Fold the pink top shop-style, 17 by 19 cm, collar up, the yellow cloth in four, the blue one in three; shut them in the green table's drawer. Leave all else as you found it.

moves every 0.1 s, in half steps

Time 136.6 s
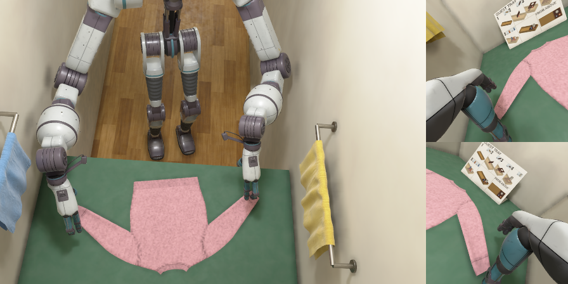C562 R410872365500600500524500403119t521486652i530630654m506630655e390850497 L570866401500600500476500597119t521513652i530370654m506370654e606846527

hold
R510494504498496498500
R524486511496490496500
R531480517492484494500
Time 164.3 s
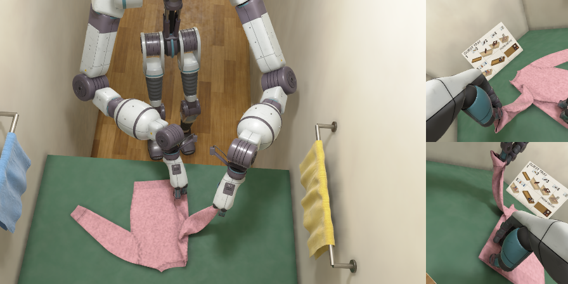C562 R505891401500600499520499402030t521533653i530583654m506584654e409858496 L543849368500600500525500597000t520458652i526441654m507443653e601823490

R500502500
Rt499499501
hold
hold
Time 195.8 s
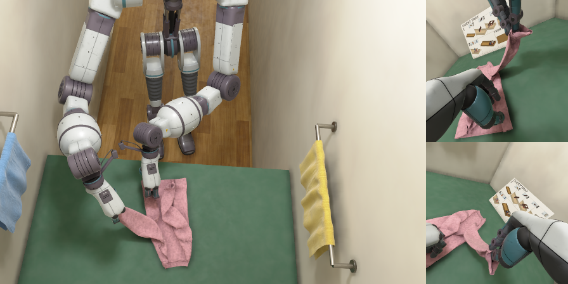C562 R450851359500600500555500417000t521543652i535555653m506557653e399843476 L474885396492600497464500593030t521467653i530417654m506416655e549854505

L486516499504492488500e485482471
L488518500504494488500e489482474
L490520500504494490500e489484476
L494512500502496494500
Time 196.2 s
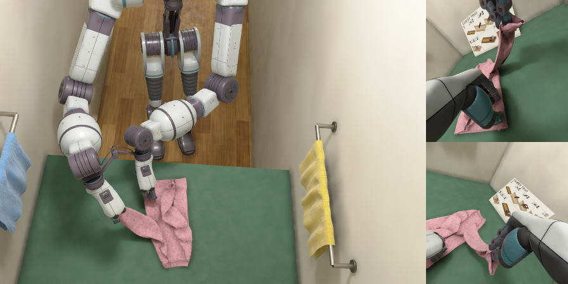C562 R450851359500600500555500417000t521543652i535555653m506557653e400843476 L473889396499600500460500592030t521467653i530417654m506416655e546850499

hold
hold
hold
L502506500e508496494
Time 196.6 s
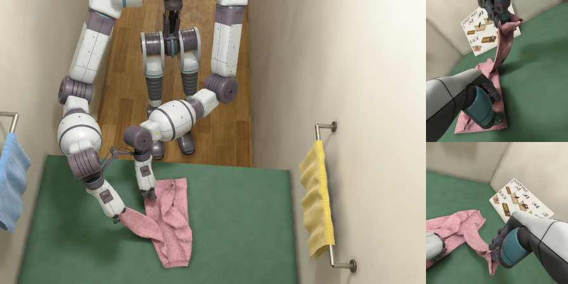C562 R450851359500600500555500417000t521543652i535555653m506557653e400843476 L472889396500600500460500591030t521467653i530417654m506416655e546850498

L502514500e514492491
L502514498e516492489
L502510500500502500500e514492489
L506506502500506500500e520496495
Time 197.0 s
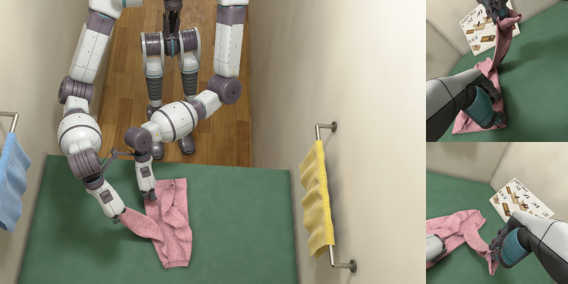C562 R450851359500600500555500417000t521543652i535555653m506557653e400843476 L473891396500600500461500592029t522467653i530417654m506417655e549848496

L510502500500510500500
L512504500500512500500
R500500500 L514502501500512500500t499501500
L516502501500512500500
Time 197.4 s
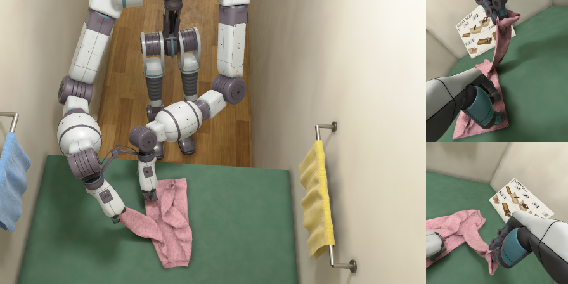C562 R450851359500600500555500417000t521543652i535555653m506557653e399843476 L475891396500600499469501595030t522467653i530417654m506417655e554848496

L514504503502512500500i500499501
L514504503502512500500
L514502501500512500500t498501500
L514502501500514500500
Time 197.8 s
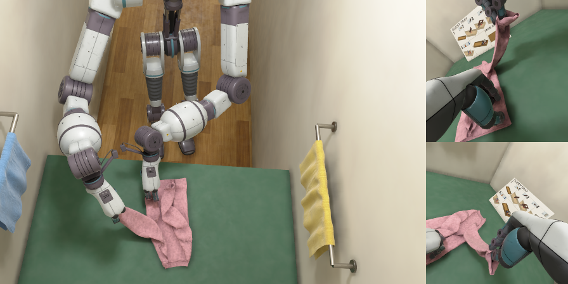C562 R450851359500600500555500417000t521543652i535555653m506557653e399843476 L477891396500600500476500597030t522467653i530417655m506417655e559848497

L514504501500514500500
L516504501500512500500
L514502503500510500500
L510502502500508500500t498502500
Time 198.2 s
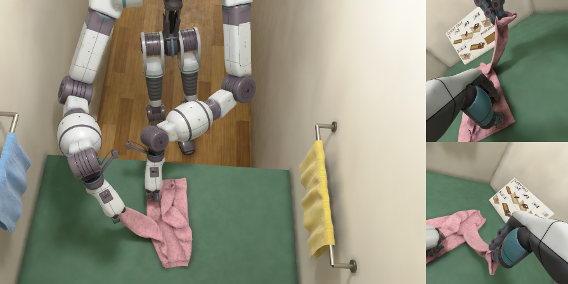C562 R450851359500600500555500417000t521543652i535555653m506557653e399843476 L480891397500600499486501599030t521467653i530417655m506417655e564847498

hold
Li500500499
hold
Lt499501500
hold
Re516508501 Lt500501500
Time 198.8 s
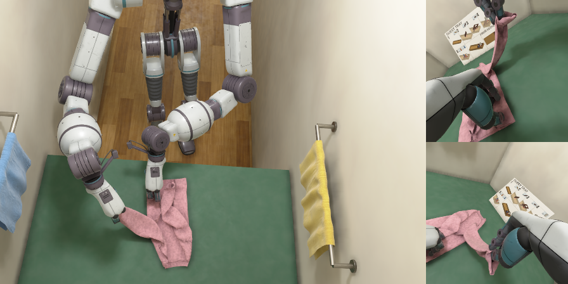C562 R450851359500600500555500417000t521543652i535555653m506557653e399843476 L480891397500600499487500599030t521467653i530417654m506417655e565847498

Re542518502 L500502500
Re558524502
Re562524500
R500502500500500502500e564522501 Li500500501
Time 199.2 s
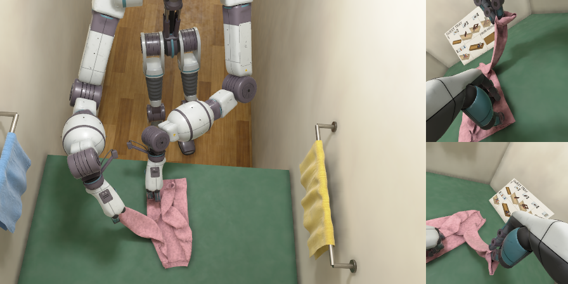C562 R450851359501600500555499417000t521543652i535555653m506557653e410847477 L480891397500600500487500599031t521468653i530417654m506417655e565847498

Re564518499
Re564514497
Re550510498
hold
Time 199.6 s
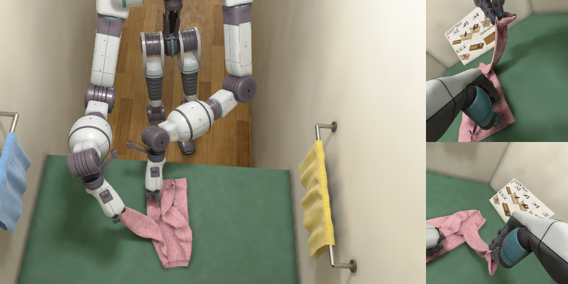C562 R450851359501600500555500417000t521543652i535555653m506557653e423851477 L480891397500600500487500599030t521467653i530417655m506417655e565847498

hold
hold
hold
hold
Li500500499
